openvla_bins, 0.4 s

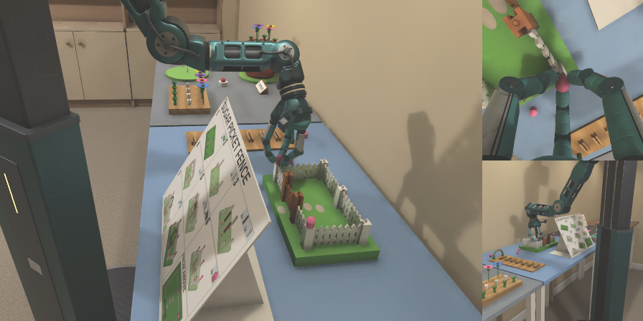R 96 -7 926, -20 87 45, -63 -47 62, 15, tips 0 -15 153, 13 8 153, -14 8 152. Base. Camera 559, 5 -86 -51

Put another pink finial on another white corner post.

128 125 126 128 128 128 62 128 118 128 137 134 128 119 134 128 128 128 128
